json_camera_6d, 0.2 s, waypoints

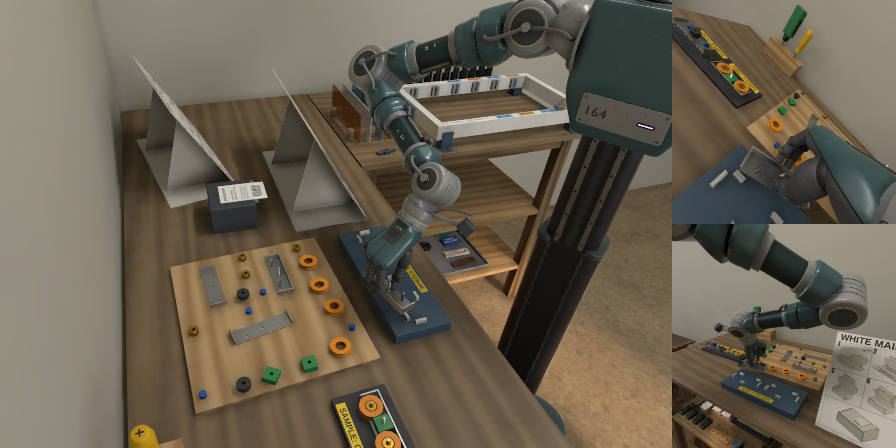R 101 124 955, -3 80 60, -83 32 -46, 14, tips 15 33 124, 23 62 125, 5 62 125, -10 42 56, -22 41 51. Base. Camera 754, 4 -80 -60
{"arm": {"position": [0.101, 0.124, 0.955], "rotation": [0.561, 0.513, -0.650, -0.827, 0.316, -0.464], "gripper": 0.014, "thumb": [0.015, 0.033, 0.124], "index": [0.023, 0.062, 0.125], "middle": [0.005, 0.062, 0.125], "ring": [-0.010, 0.042, 0.056], "little": [-0.022, 0.041, 0.051]}, "base": [0.000, 0.000, 0.000]}

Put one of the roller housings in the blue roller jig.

{"arm": {"position": [0.130, 0.125, 0.976], "rotation": [0.409, 0.565, -0.717, -0.912, 0.225, -0.342], "gripper": 0.000, "thumb": [0.016, 0.054, 0.116], "index": [0.022, 0.053, 0.122], "middle": [0.005, 0.052, 0.121], "ring": [-0.010, 0.043, 0.056], "little": [-0.022, 0.042, 0.051]}, "base": [0.000, 0.000, 0.000]}
